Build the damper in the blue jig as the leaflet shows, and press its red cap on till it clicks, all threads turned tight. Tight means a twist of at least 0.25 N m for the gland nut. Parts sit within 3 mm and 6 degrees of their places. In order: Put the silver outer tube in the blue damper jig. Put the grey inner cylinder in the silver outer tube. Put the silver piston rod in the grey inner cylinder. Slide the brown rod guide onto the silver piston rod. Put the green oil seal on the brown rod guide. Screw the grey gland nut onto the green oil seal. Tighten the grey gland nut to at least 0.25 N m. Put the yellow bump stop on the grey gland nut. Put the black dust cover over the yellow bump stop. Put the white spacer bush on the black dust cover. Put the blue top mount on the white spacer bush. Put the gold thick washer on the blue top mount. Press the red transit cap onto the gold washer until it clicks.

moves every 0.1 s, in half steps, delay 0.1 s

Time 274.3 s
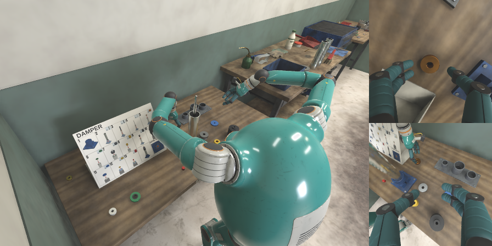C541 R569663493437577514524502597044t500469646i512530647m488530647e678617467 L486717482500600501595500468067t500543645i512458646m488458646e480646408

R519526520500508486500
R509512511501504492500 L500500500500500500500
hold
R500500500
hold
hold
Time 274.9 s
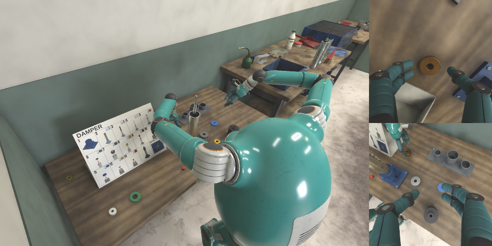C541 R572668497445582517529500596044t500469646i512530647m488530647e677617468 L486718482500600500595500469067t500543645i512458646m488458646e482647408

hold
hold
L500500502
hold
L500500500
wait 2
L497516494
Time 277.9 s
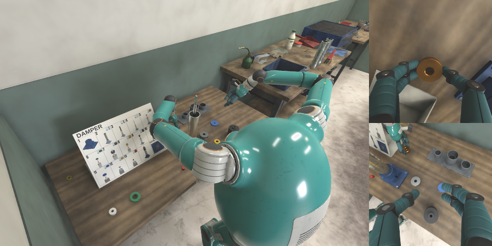C541 R572667497445582517529500596044t500469646i512530647m488530647e677617468 L485719480500600500595500469042t500529645i512470646m488470646e481648407

L514404516
L517398520
L517396522
L515398520
L515398520
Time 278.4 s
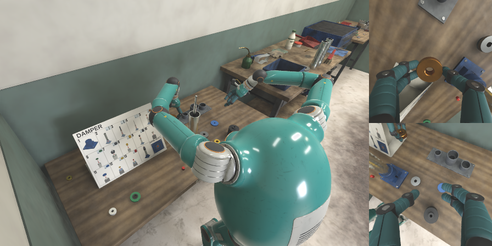C541 R572668497445582517529500596044t500469646i512530647m488530647e677617468 L489692485500600500595500469042t500529645i512470646m488470646e480635411

L516394518
L522394513
L523396503e522450513
L523400493e513454506
L528400482500500502500
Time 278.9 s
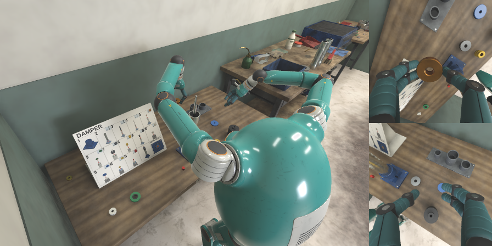C541 R572667497445582517529500596044t500469646i512530647m488530647e677617468 L495664488501600500595499469042t500529645i512470646m488470646e486620416

L531404472e491442489
L533408459e481430478
L535418445e474426469
L536426435e471426459
L537434427e474420455
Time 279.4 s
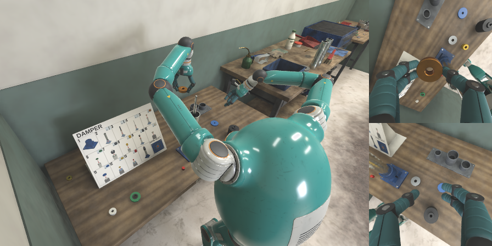C541 R572668497445582517529500596044t500469646i512530647m488530647e677617468 L504639478499600501595501468042t500529645i512470646m488470646e482603411

L540438422498500498500e477422448
L540442420e482440454
L536446423e485458464
L534448431e491454461
L527468446e496462470
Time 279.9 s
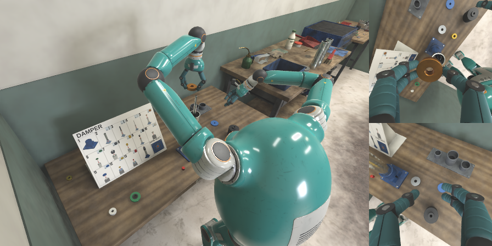C541 R572668497445582517529500596044t500469646i512530647m488530647e677617468 L515623457500600501595500468042t500529645i512470646m488470646e476585398

L519486463e495478478
L509502479e497492490
Le499496496
L502500500
hold
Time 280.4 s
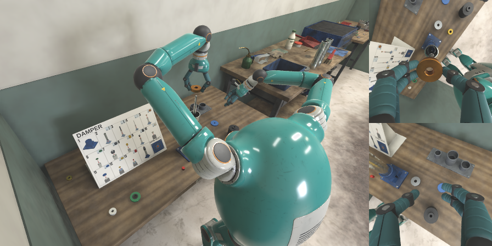C541 R572667497445582517529500596044t500469646i512530647m488530647e677617468 L518620450500600500595500468042t500529645i512470646m488470646e475580393

hold
L504506499
L508516499502500502500
L506522499
L504524499
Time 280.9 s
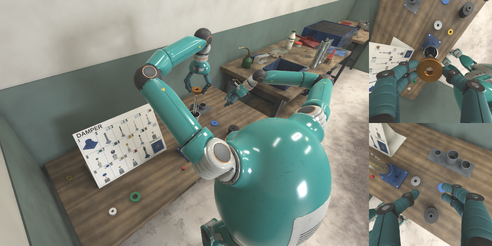C541 R572668497445582517529500596044t500469646i512530647m488530647e677617468 L520623450499600501595501468042t500529645i512470646m488470646e474581393

L502524500
L500522500
L500528500
L500538500
L500546500
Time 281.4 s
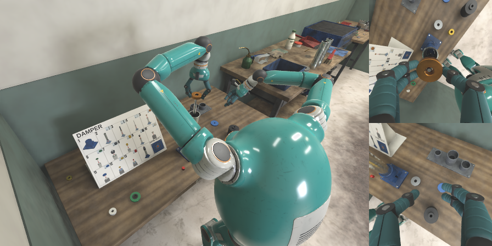C541 R572668497445582517529500596044t500469646i512530647m488530647e677617468 L520631450499600501595501468042t500529645i512470646m488470646e473584394

L500548500
L500538498
L500528498
L500524500
L500528500
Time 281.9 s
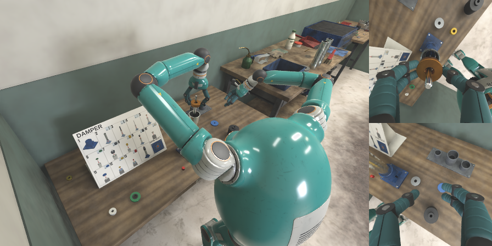C541 R572667497445582517529500596044t500469646i512530647m488530647e677617468 L520642450499600501595501468042t500529645i512470646m488470646e470590395

L500536500
L500544500e494514503
L502538500
L502524500
L500510500
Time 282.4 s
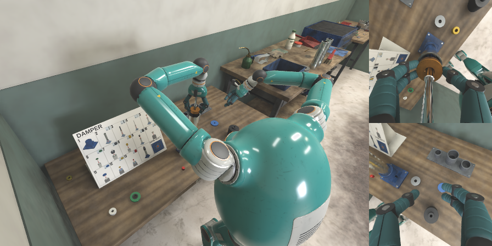C541 R572668497445582517529500596044t500469646i512530647m488530647e677618468 L520652450499600501595501468042t500529645i512470646m488470646e469593396

hold
hold
L500500498t500484495i500514496m500513497
Lt500489499i500510499m500507500
Lt500509505i500490504m500493503
Lt500532505i500469504m500473504
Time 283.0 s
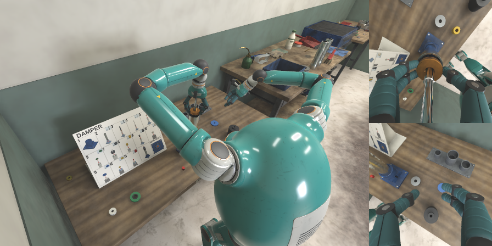C541 R572668497445582517529500596044t500469646i512530647m488530647e677617468 L520653450499600501595501468044t500530645i512469647m488470647e469594396

Lt500542500i500464501m500458500
Li500470497
Lt500519495i500481495m500479496
Lt500508497m500492497
hold
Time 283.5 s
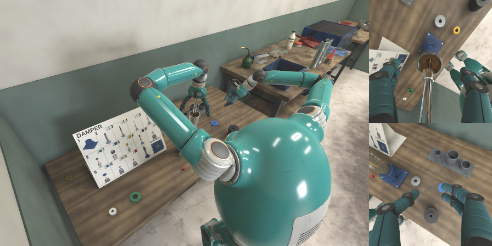C541 R572668497445582517529500596044t500469646i512530647m488530647e677617468 L520653450499600501595501468126t500572647i512430648m488428648e469594396

hold
L500480500t500496500i500504500m500504500
L500458500t500488500i500512500m500512500
L500434502t500488500i500512500m500512500
L500418502t500490500i500511500m500511500
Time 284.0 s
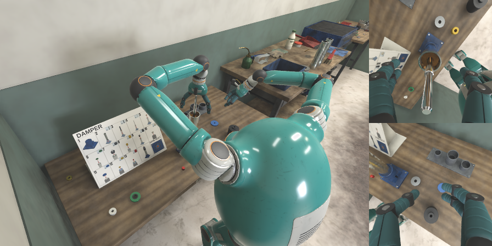C541 R572668497445582517529500596044t500469646i512530647m488530647e677617468 L520646450499600501595501468115t500567646i512435647m488434647e470592395

L500406500t500493500i500511500m500511500
L496410497500498500500t500495500i500512500m500511500e517456488
L472458485500488500500t500495500i500511500m500511500
L446516475500480500500t500494499i500511497m500511498
L431554468498476500500t500493499i500512492m500511494
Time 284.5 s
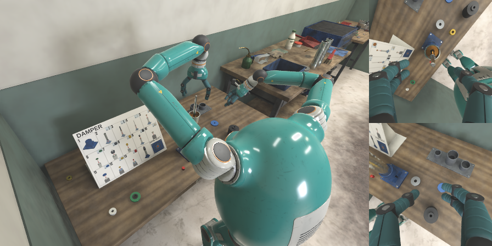C541 R572668497445582517529500596044t500469646i512530647m488530647e677617468 L516629448500600502597501474089t500556646i512451647m488450647e471583391

L429564467500474500500t500492499i500507495m500511491
L431568466500476500500t500491499i500505494m500506494
L431568464500476500500t500491495m500503496
L431568464500474500500t500491492m500500499e462526440
L433568462500474500500t500497501i500503499m500503499e468524440
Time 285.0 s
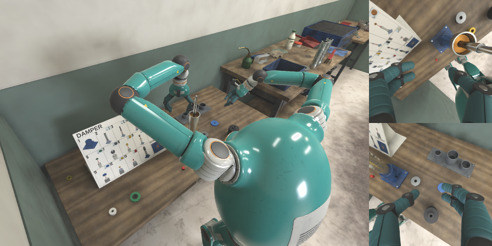C541 R572668497445582517529500596044t500469646i512530647m488530647e677617468 L497647438499600501600501498064t500543643i512462639m488463638e458592377

L434568458500474500500t500500501i500500499m500499500e470526437
L438566454500474500500t500498499i500501500m500501500e474526437
L441570449500476500500t500493497i500503499m500503499e478526436
L443566447500476500500t500499496i500499500m500499500
L448566442500474498500t500500497
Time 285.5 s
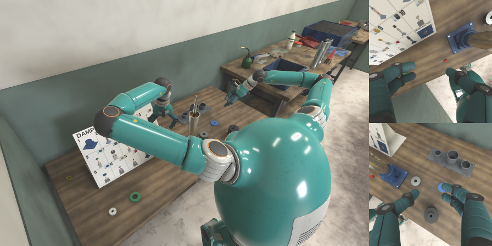C541 R572667497445582517529500596044t500469646i512530647m488530647e677617468 L477668424499600501597501524055t500537639i512465637m488465638e449600356

L452566438500472498500
L453564435500472500500
L457564433500474500500
L459562431500474500500
L463562428500474500500
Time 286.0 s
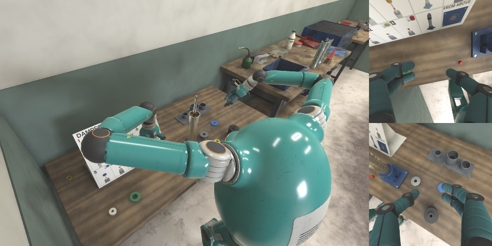C541 R572668497445582517529500596044t500469646i512530647m488530647e677617468 L466684408500600501589500546059t500538637i512463638m488463638e448604341

L464562426500474500500
L466560424500474500500
L466560424500474500500
L468560423500474500500
L468562425498474500500
